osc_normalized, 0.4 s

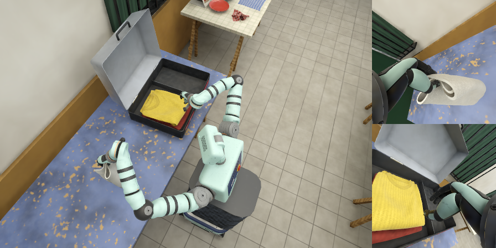R 453 -326 267, 21 -14 -97, 79 -55 25, 26, tips 13 20 104, 18 58 105, 4 59 105. L 579 300 404, 0 1 -100, -85 -53 0, 1, tips 10 -36 102, 18 -48 105, 7 -51 107. Base. Camera 73 528 1536, 19 -47 -86, -90 -43 4

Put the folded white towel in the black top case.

[0.000, 0.000, 0.000, 0.000, 0.000, 0.000, 0.35, 0.000, 0.000, 0.000, 0.000, 0.000, 0.000, 0.000, 0.000, 0.000, 0.001, 0.003, -0.001, 0.000, 0.000, 0.000, 1.00, 0.000, 0.000, 0.000, 0.000, 0.000, 0.000, 0.000, 0.000, 0.000, -0.017, -0.211, 0.000]
